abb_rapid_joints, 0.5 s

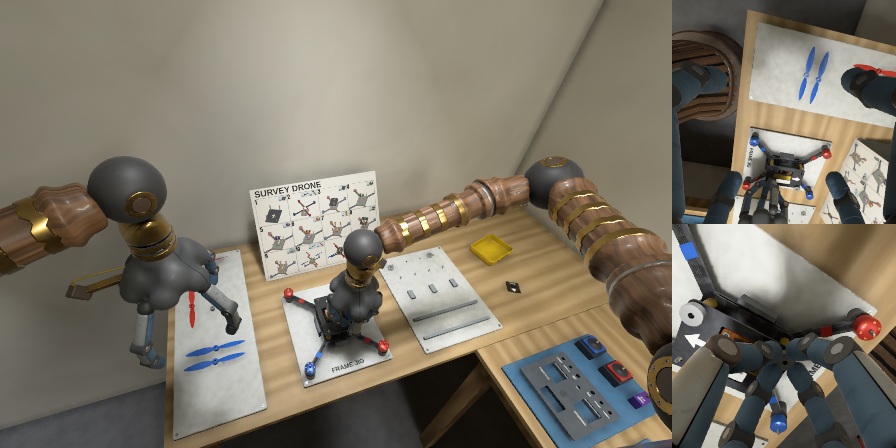R joints 34 85 -111 120 74 -74 -77, 518 -59 86, 0 0 -100, -97 24 0, 15, tips 0 -16 178, 17 -1 179, 1 18 179, -16 0 179. L joints 70 93 -83 134 97 -93 -58, 495 293 320, 0 0 -100, 54 84 0, 150, tips 0 85 179, 85 0 179, 0 -85 179, -85 0 179. Torso joints 430. Base. Camera 116 170 852, 68 -28 -68, -33 -94 6
T_ROB_R: MoveAbsJ [33.6,84.5,-111.4,120.0,74.0,-74.4,-76.6], vmax, fine, tool0;
T_ROB_R: g_MoveTo 14.5;
T_ROB_R: Set_thumb [0.0,-16.4,178.1];
T_ROB_R: Set_index [17.4,-1.1,179.3];
T_ROB_R: Set_middle [0.5,17.7,178.6];
T_ROB_R: Set_ring [-16.4,0.3,179.3];
T_ROB_L: MoveAbsJ [69.6,93.3,-83.1,133.6,97.0,-92.9,-58.4], vmax, fine, tool0;
T_ROB_L: g_MoveTo 149.6;
T_ROB_L: Set_thumb [0.0,84.5,178.6];
T_ROB_L: Set_index [84.7,0.4,178.9];
T_ROB_L: Set_middle [0.0,-84.6,178.8];
T_ROB_L: Set_ring [-84.7,0.0,178.6];
Set_torso [429.9];
Set_base [0.0,0.0,0.0];

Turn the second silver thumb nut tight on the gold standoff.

T_ROB_R: MoveAbsJ [35.9,77.7,-107.2,120.0,70.3,-81.7,-22.0], vmax, fine, tool0;
T_ROB_R: g_MoveTo 0.5;
T_ROB_R: Set_thumb [0.0,-10.3,175.1];
T_ROB_R: Set_index [4.4,1.6,172.3];
T_ROB_R: Set_middle [-0.4,6.4,172.7];
T_ROB_R: Set_ring [-4.2,-0.1,173.0];
T_ROB_L: g_MoveTo 150.0;
T_ROB_L: Set_thumb [0.0,84.8,178.6];
T_ROB_L: Set_index [85.1,0.4,178.9];
T_ROB_L: Set_middle [0.0,-85.0,178.8];
T_ROB_L: Set_ring [-85.0,0.0,178.5];
Set_base [0.0,0.1,0.0];
